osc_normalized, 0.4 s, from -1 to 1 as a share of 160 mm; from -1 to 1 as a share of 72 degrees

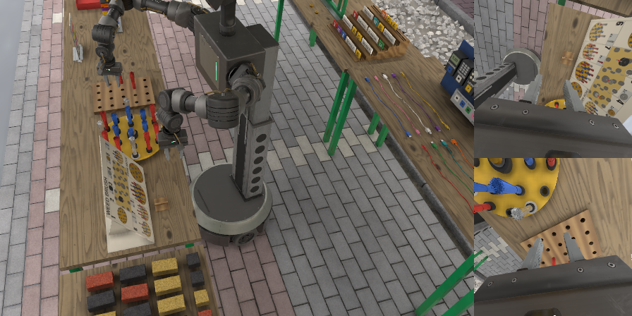R 514 -343 1018, 0 0 -100, 91 -42 0, 42. L 420 320 1123, 0 0 -100, 98 -19 0, 42. Base. Camera 703 1362 2343, -31 -58 -75, -90 43 4

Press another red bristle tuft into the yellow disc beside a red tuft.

[-0.339, -0.458, -0.054, 0.000, 0.000, 0.000, 0.24, 0.000, 0.000, 0.000, 0.000, 0.000, 0.000, 0.24, 0.000, 0.000, 0.000]
